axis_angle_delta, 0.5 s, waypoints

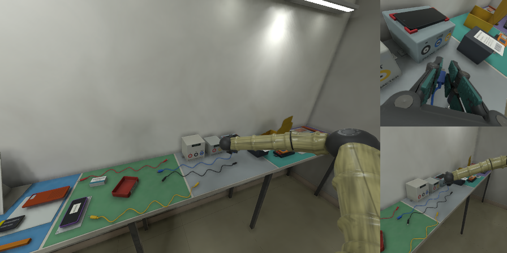R 876 -522 86, 50 -64 -58, -78 -63 2, 16. Camera 141 -19 637, 90 -18 -40, -20 -98 0

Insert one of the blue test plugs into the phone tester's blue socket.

position: 0.1 -5.5 0.1; rotation: 0.05 -0.06 1.00 35.1; gripper: 0.0
